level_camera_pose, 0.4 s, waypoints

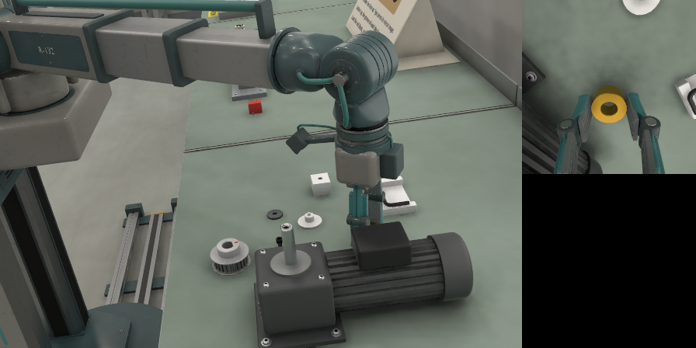R 84 469 672, 0 100 0, 48 0 88, 37. Camera 503, -6 48 88, 99 13 0
R521617418500600500548500588037

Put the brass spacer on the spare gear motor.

R512585408500600500566500575028
